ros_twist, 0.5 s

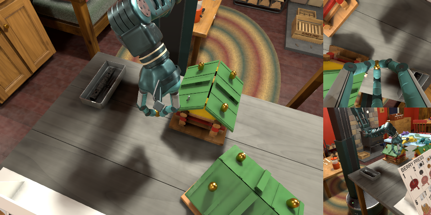R 518 -121 142, 9 -4 -99, -60 -80 -2, 10, tips 0 -14 151, 12 7 151, -11 6 151. Base. Camera 818 -150 590, -56 8 -82, 10 99 2

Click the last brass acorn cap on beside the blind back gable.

twist: {linear: {x: -0.064, y: 0.158, z: 0.065}, angular: {x: 0.12, y: 0.13, z: -1.21}}
gripper: {position: 0.044}
thumb: {thumb_x: 0.000, thumb_y: 0.000, thumb_z: 0.000}
index: {index_x: 0.000, index_y: 0.000, index_z: 0.000}
middle: {middle_x: 0.000, middle_y: 0.000, middle_z: 0.000}
cmd_vel: {linear: {x: 0.000, y: 0.000}, angular: {z: 0.000}}
